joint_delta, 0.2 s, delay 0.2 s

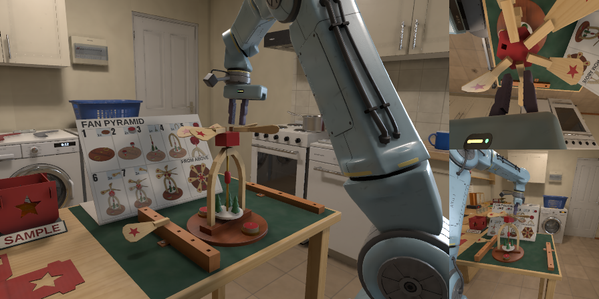R joints -14 22 -43 87 -10 99 12, 517 -110 1138, -3 13 -99, 96 29 1, 20. Torso joints 487. Camera -36 407 1208, 74 -65 -19, -66 -75 1

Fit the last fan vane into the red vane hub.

R465431559537491372359500
